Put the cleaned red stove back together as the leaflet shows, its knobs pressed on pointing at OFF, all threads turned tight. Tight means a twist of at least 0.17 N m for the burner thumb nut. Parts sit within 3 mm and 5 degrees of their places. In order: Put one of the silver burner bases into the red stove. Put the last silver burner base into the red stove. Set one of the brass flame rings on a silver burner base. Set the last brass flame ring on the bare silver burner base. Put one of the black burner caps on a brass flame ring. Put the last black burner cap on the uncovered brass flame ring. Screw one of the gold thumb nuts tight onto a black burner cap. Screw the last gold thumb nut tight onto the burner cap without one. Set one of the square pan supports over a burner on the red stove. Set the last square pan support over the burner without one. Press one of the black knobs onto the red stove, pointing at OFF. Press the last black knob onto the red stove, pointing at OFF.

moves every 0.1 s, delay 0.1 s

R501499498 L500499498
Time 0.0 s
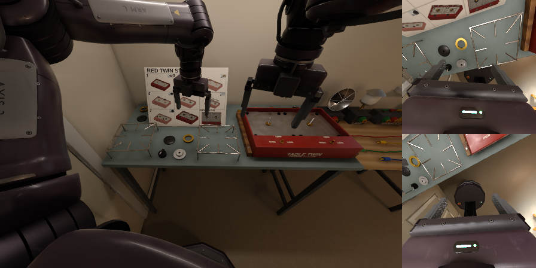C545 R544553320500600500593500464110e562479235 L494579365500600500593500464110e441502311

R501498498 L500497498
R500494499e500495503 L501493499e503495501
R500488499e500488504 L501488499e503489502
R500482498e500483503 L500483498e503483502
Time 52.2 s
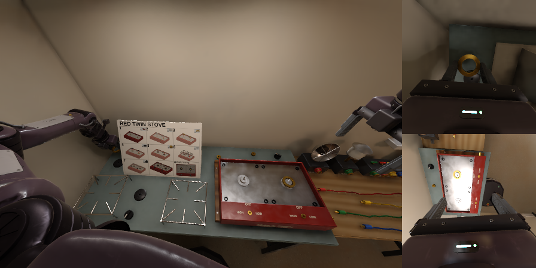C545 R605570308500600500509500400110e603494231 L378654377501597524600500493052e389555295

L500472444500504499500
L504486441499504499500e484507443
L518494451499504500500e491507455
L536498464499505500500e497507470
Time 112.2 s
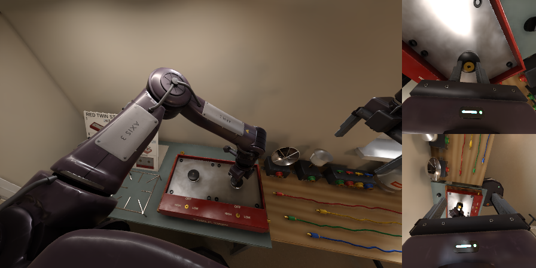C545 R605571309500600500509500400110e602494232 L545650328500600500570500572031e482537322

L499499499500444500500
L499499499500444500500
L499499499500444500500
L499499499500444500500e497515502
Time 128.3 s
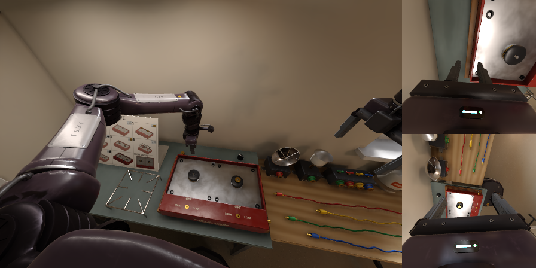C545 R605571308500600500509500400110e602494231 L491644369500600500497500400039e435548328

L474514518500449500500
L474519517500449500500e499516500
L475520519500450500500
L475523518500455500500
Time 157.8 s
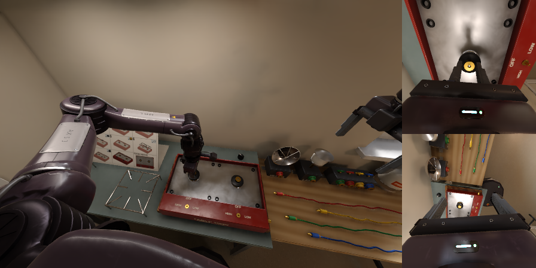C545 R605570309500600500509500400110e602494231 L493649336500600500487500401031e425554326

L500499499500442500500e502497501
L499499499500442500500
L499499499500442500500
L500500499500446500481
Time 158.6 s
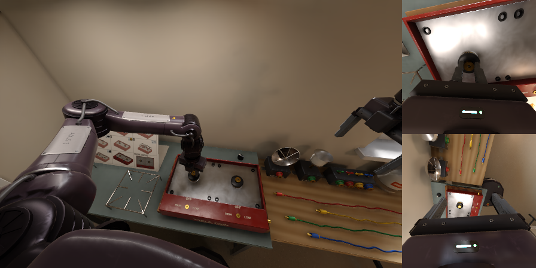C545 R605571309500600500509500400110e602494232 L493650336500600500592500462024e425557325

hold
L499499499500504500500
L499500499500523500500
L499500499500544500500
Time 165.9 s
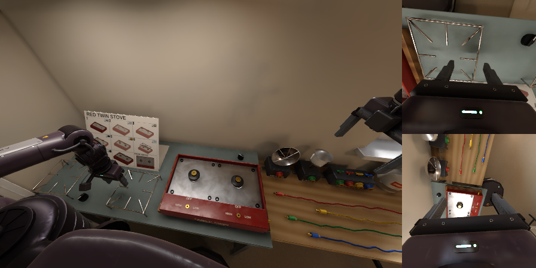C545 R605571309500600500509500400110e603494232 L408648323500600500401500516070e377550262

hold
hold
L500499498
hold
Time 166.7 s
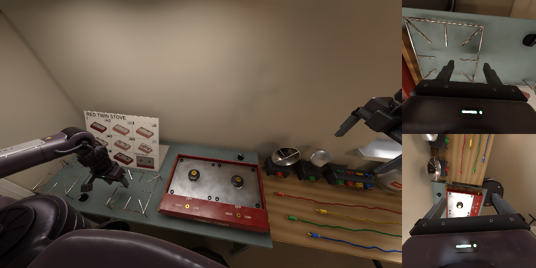C545 R605571309500600500509500400110e603494232 L409650323500600500401500516070e378550263

L500525500
L500520499
L500511499
L500504498
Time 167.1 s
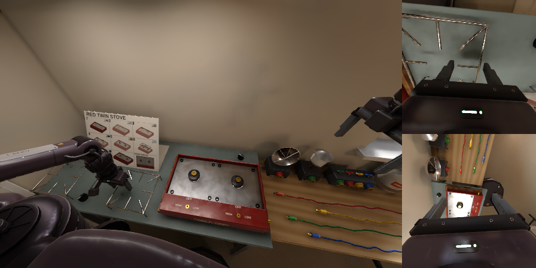C545 R605571309500600500509500400110e603494232 L409660323500600500401500516070e378551268

hold
hold
L501499500501499500473
L501499500
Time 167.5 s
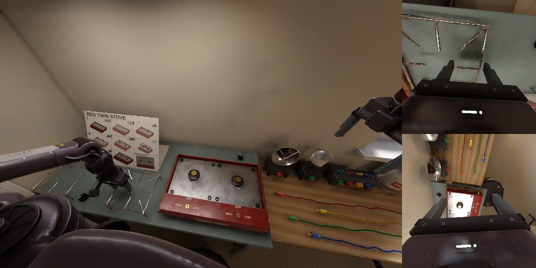C545 R605571309500600500509500400110e603494232 L408661323500600500401500516070e378551269

L501499499500500500500
hold
hold
hold
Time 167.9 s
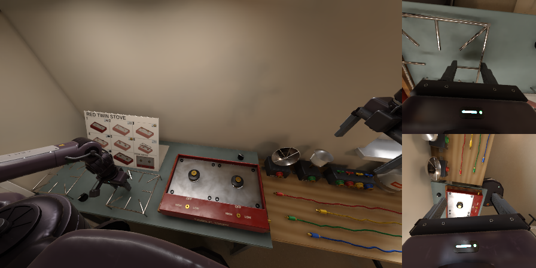C545 R605571309500600500509500400110e603494232 L409661323500600500401500516056e378551269

hold
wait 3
L501489499
L503478499
L511462499e498502489
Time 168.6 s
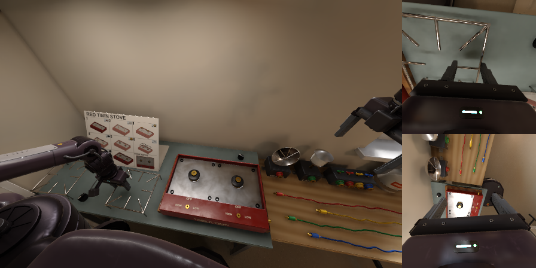C545 R605571309500600500509500400110e603494232 L409660323500600500401500516054e378550268

L521451501
L534455506
L545468511
L554483516
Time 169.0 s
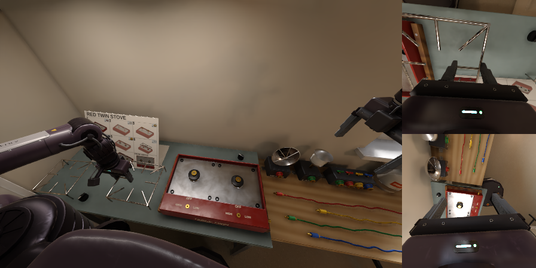C544 R606571309500600500509500400110e603494233 L420641326500600501401500516054e378551267

L559495519
L561499518
L562498517
L562498513
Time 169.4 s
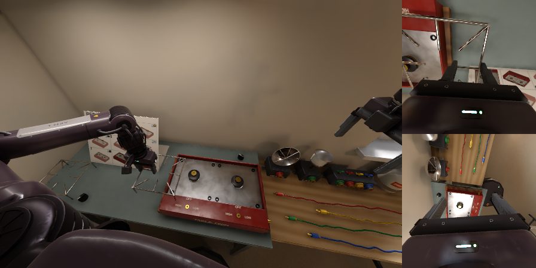C545 R605571309500600500509500400110e603494232 L442638333499600500401499515054e386553290

L563498509500500499500e542498551
Re501499503 L564498505e548487548
L564498502e553478542
L564498498e557473536
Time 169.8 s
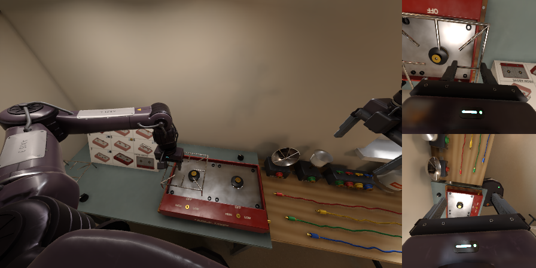C545 R605572309500600500509500400110e603494232 L473639338499600500401499515054e404552313

L563497494500500499500e560475529
L562497491e561489523
L562498488e560493517
L562500486500500499500e562493511
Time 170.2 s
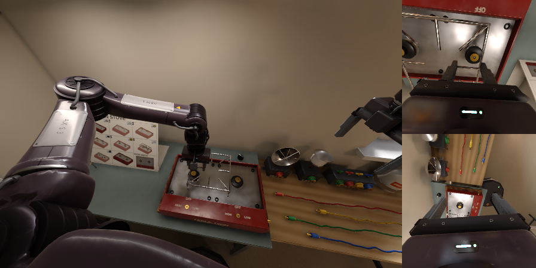C545 R605571309500600500509500400110e602494231 L497638337499600500401499515054e430543326

L560499488e560496505
L552502489
L541507491
L523513495
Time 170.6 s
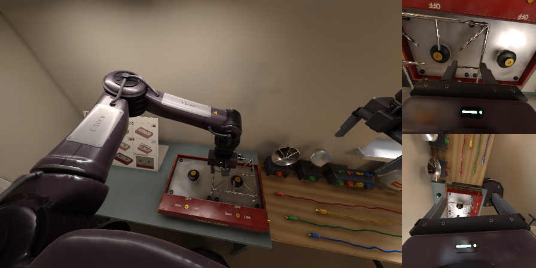C545 R605571309500600500509500400110e602494231 L523639332499600500401499514054e455541330

L507517498
L499511500
hold
hold
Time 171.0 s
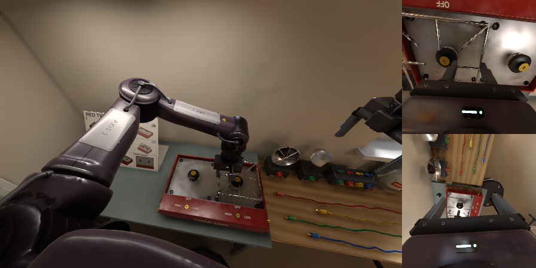C545 R605571308500600500509500400110e602494231 L530645330500600500401499515054e462545329

hold
hold
hold
hold
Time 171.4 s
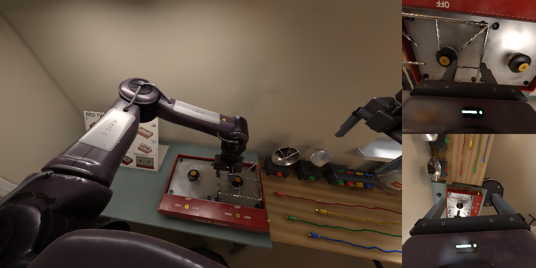C545 R605571308500600500509500400110e602494231 L530645331500600500401500515054e462545329

L497499500
hold
hold
hold
L499499498500500499500
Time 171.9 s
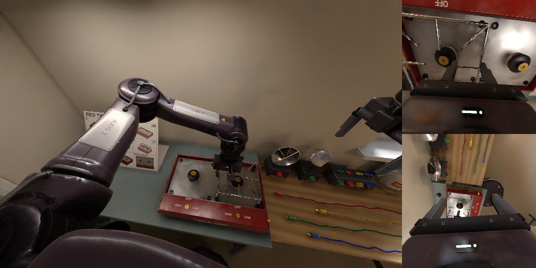C545 R605571308500600500509500400110e602494231 L529645331500600500401500515054e462545329

L499500498
L499502498
L499504499
L499504499
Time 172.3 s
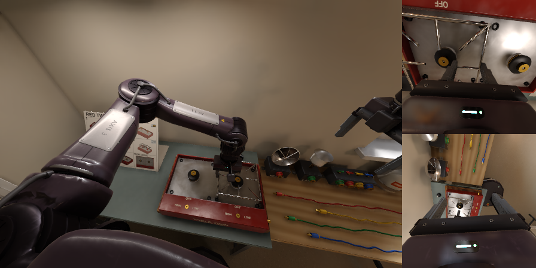C545 R605571308500600500509500400110e602494231 L529646330500600500401500515054e462546329

L499504499
L499504499
L499502499
hold
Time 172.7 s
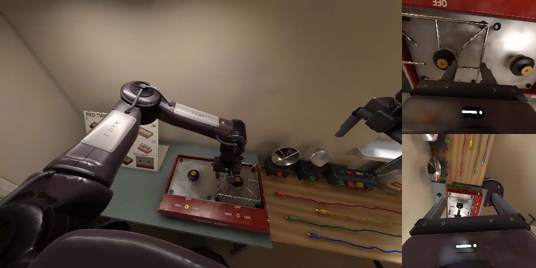C545 R605571308500600500509500400110e602494231 L529649330500600500401500514054e462547330

hold
L498500499500500500511
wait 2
L499499500
hold
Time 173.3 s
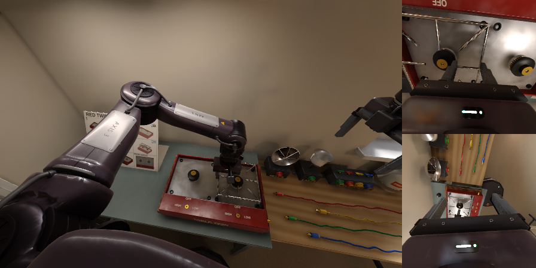C545 R605571309500600500509500400110e602494231 L529649330500600500401500514056e462548330

hold
hold
hold
L499490499
L496481499500500500504
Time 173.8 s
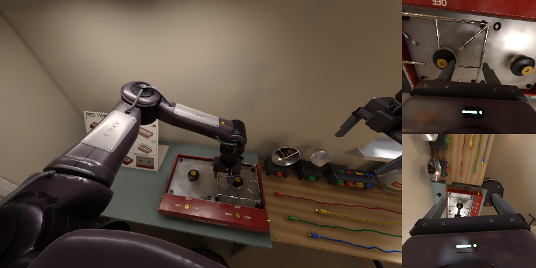C545 R605571309500600500509500400110e602494231 L529648330500600500401500514065e462548330

L486479500
L473481500
L458488501e462489500
L446496501e451493498
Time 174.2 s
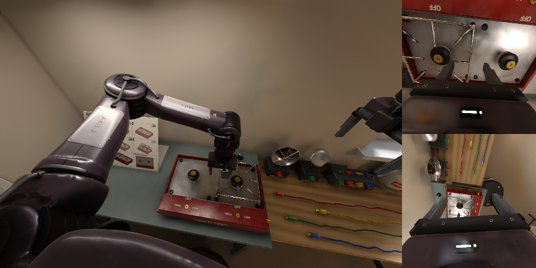C545 R605571309499600500509500400110e602494231 L521640331500600500401500515069e455543330

L440500501e444498494
L437500501e442498488
L436500501500499500500e441500482
L437499501e443503477
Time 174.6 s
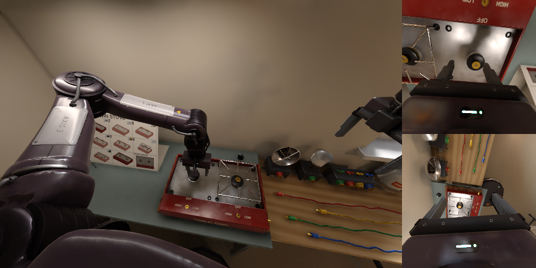C545 R605570309500600500509500400110e602494231 L495639331501600500401501514069e431540326

L437500502e443504471
L436500501500499501500
L437499501
L437499502
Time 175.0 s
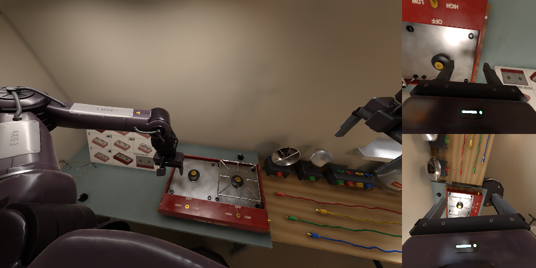C545 R605571309500600500509500400110e603494232 L467640332500600500401500513069e405543313

L437500502500499500500
L437500501
L437500501
L437500501500499501500
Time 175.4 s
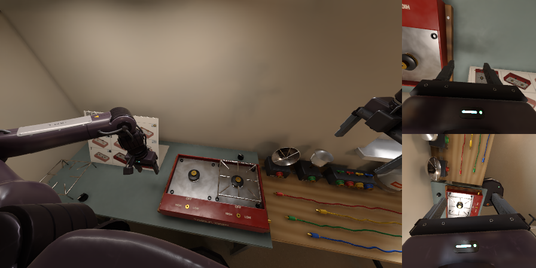C545 R605571309500600500509500400110e603494232 L443640333501600500401501512069e386551290

Re499500503 L438499501e487506463
L438499501500499501500e490495469
L436499501e493489476
Re500500503 L437499502e496485482
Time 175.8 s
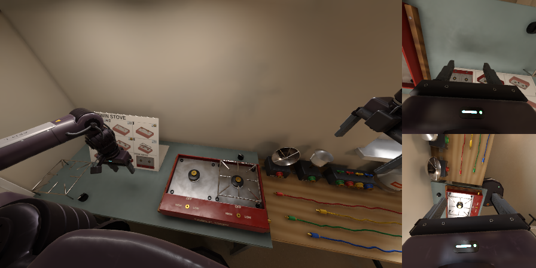C545 R605571309500600500509500400110e603494232 L411640334501600500401501511069e379555272

Re499501503 L438499502501499501500e498481488
L438499501e501480496
L438499501e501485500
L437499501500499500500
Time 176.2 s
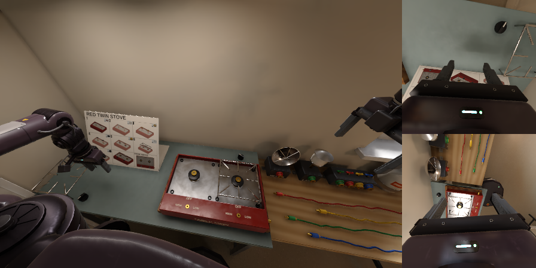C545 R605571309500600500509500400110e603494232 L383640335500600500400500510069e378547265

L437499502
L439501501
L443507500
L451512500
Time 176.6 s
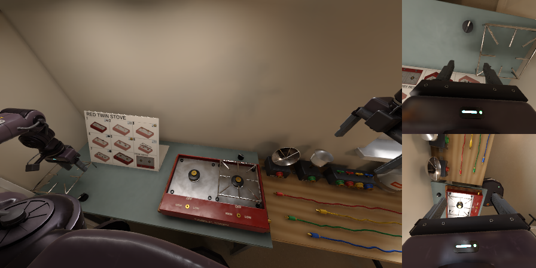C545 R606571309500600500509500400110e603494232 L356641336501600500400501509069e379546269

L467515500
L484514499
L495508499
hold
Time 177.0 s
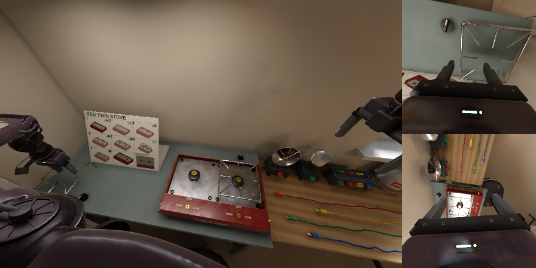C545 R606571309500600500509500400110e603494232 L344647336501600500400501509069e381549278

hold
hold
hold
hold
L502500499
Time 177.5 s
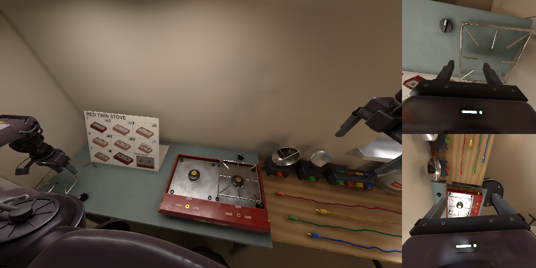C545 R606571309500600500509500400110e603494232 L343647336500600500400500509069e381549278

L503499498
hold
hold
L501499499
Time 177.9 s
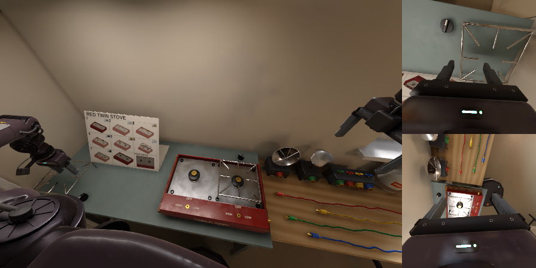C545 R606571309500600500509500400110e603494232 L344647336500600500400500509069e381549278

hold
L501502499
L500508499
L500516499
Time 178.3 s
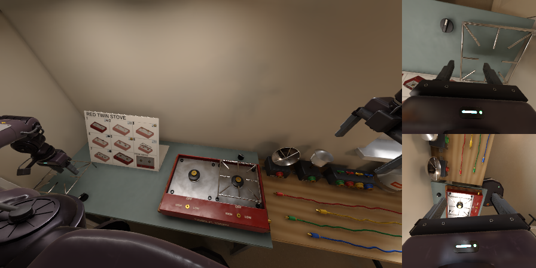C545 R606571309500600500509500400110e603494232 L344649336500600500400500509069e381549278

L500524498
L500526499
L500521499501501500500
L501512499
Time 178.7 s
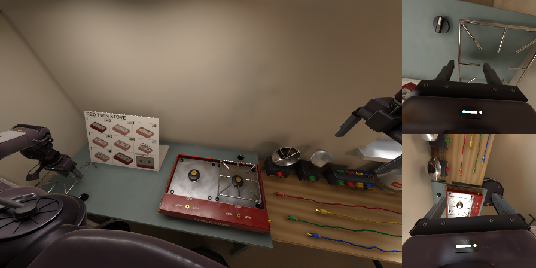C545 R606571309500600500509500400110e603494232 L343659336501600500400501509069e382552282

L501504498
hold
hold
L500498499500500501473
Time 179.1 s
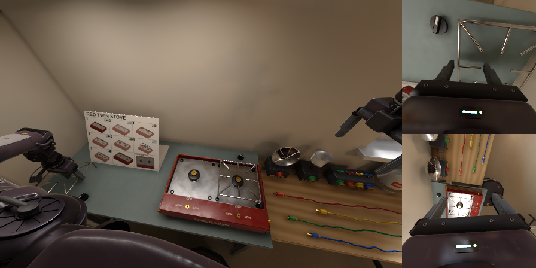C545 R606571309500600500509500400110e603494232 L343661336501600500400500510069e383553283

hold
L501499499500500500500
hold
hold
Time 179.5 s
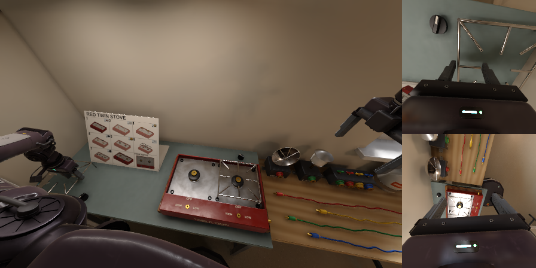C545 R606571309500600500509500400110e603494232 L343661336500600500400500510056e383553283

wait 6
L500498498
hold
hold
hold
L503490499
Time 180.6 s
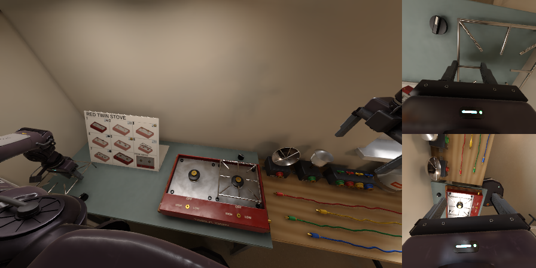C545 R606571309500600500509500400110e603494232 L343661336500600500400500510054e383553283

L507480499
L519468498
L533460497e492487473
L543458496
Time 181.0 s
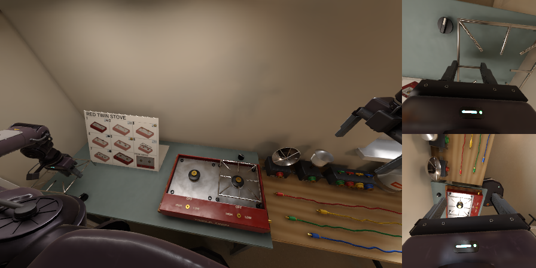C545 R606571309500600500509500400110e603494232 L346656336500600500400500510054e381549277

L550464494
L556476490
L560487487500501500500
L561494485
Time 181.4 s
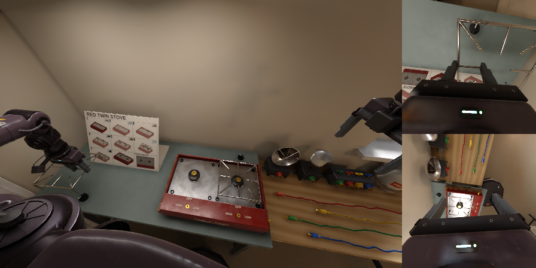C545 R606571309500600500509500400110e603495232 L365640334500600501400500510054e378544265

L562498484500501499500
L563499484
L562499486500501500500
L563499488
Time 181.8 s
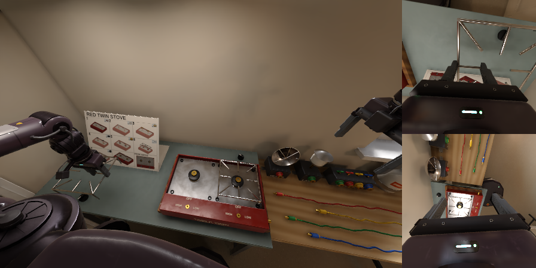C545 R606571309500600500509500400110e603494232 L392638328500600500401500511054e378543260

L563499490
L562499492500501500500
L562499495
L563499497499501500500
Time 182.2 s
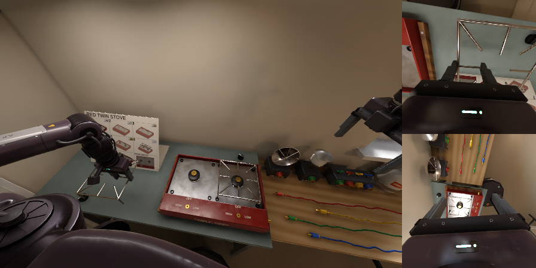C545 R605571309500600500509500400110e603494232 L419638324500600500401500511054e379545269

L563498500500501500500
L560498503500501500500
L558499505500501500500e532516556
L559499507e539504556
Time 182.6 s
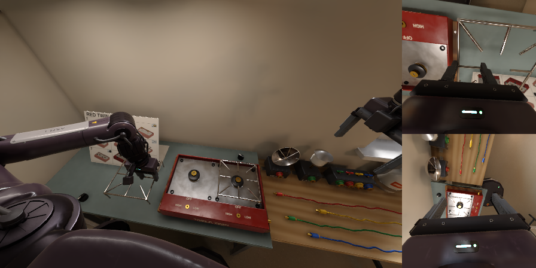C545 R605571309500600500509500400110e603494232 L450638324500600500401500513054e386555291

L560497509501501500500e548494555
L562498508e555488551
Re501500503 L562498508500501500500e561480545
L562499508e565473537
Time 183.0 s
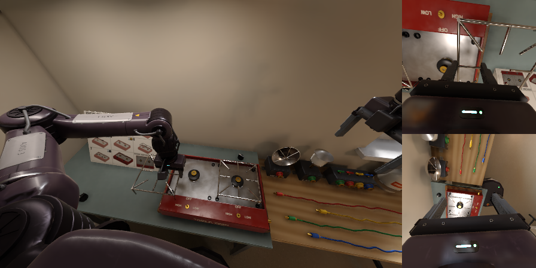C545 R605571309500600500509500400110e603494232 L476638328500600500401500514054e406554315

L561499508e568469528
L553501507e563474518
L542506505501501500500e551490511
L525512503
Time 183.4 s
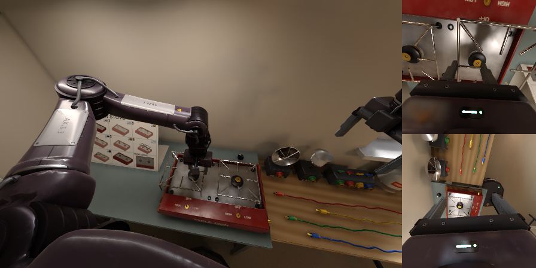C545 R605571309500600500509500400110e602494231 L499638332500600500401500514054e433541327

L510516501
L501512499
L498504499
L498499499500500501500
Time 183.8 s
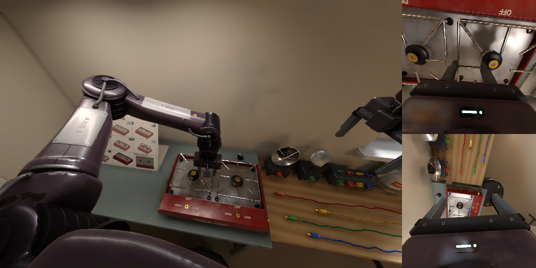C545 R605571308500600500509500400110e602494231 L509644334501600500401501515054e442544329

hold
hold
L499500499
L498502499
